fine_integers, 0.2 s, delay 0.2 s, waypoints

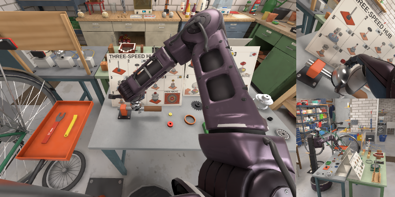R 497 -157 100, -1 0 -100, 82 -57 -1, 51, tips 13 7 104, 20 71 105, 5 71 105, -8 34 51, -17 33 46. Base. Head -27 47. Camera 123 -38 553, 61 -31 -73, -45 -89 0
49695,-15687,10029,-27773,-14561,91,5119,1304,693,10449,2044,7085,10513,509,7059,10512,-807,3373,5083,-1738,3266,4598,0,0,0,-4696,8214

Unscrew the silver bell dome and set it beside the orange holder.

49695,-15764,10017,-18287,-25448,96,3700,1401,2562,10236,1966,6034,10418,499,6125,10324,-804,3420,4831,-1726,3264,4431,9,32,0,-4694,8213
